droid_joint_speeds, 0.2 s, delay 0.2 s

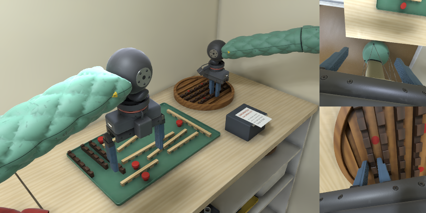R joints 106 49 -122 78 -75 73 -74, 905 -472 36, 0 0 -100, 99 12 0, 22. L joints 113 55 -86 134 -65 97 -99, 507 180 298, 0 0 -100, 0 -100 0, 110. Torso joints 609. Camera 32 442 769, 69 -48 -54, -59 -81 -4

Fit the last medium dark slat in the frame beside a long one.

[0.02, 0.00, 0.01, 0.00, 0.01, 0.03, 0.00, 0.76, 0.00, 0.00, 0.00, 0.00, 0.00, 0.00, 0.00, 0.00, 0.000]
